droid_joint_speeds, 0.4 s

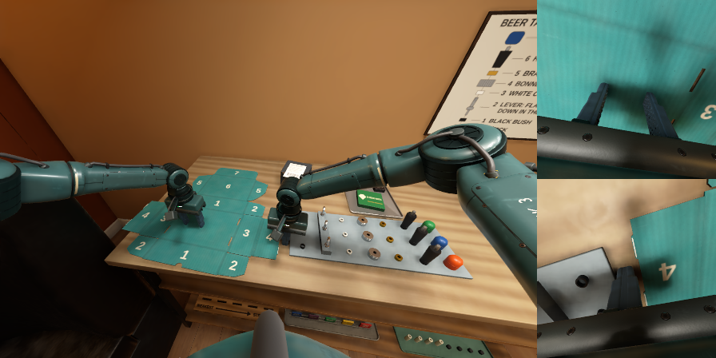R joints 98 14 -125 88 100 -57 81, 462 -53 12, 1 1 -100, 21 98 2, 0. L joints 95 39 -123 78 100 -60 24, 535 267 15, 4 -1 -100, 20 98 0, 50. Torso joints 370. Base. Camera 112 -1 514, 81 0 -59, 0 -100 0

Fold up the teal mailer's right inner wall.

[0.00, -0.07, 0.08, -0.15, 0.08, -0.10, -0.09, 1.00, 0.01, 0.00, 0.00, 0.04, -0.01, 0.00, 0.03, 0.54, 0.000, 0.000, 0.000, 0.000]
